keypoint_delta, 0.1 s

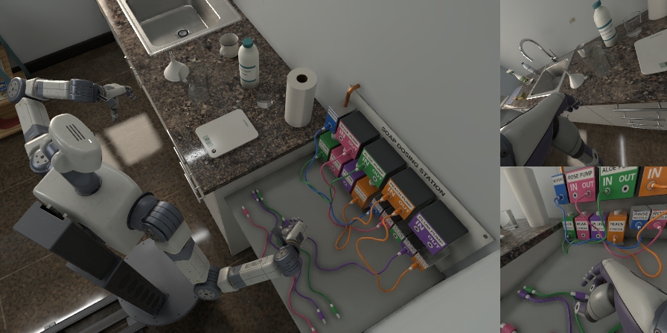R 83 1311 503, -36 73 58, 84 -1 54, 17, tips 14 25 124, 15 70 126, 7 44 74, -10 41 66, -21 39 60. L -526 1104 903, 0 100 0, -46 0 -89, 96, tips 15 12 123, 21 -106 124, 4 -106 125, -13 -107 122, -28 -104 102. Base. Camera 1375, -4 87 50, 100 4 0

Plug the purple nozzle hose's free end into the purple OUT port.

R504522508494498497493499499t500500500i500500500m500500500l500500500 L500500500 B500500500
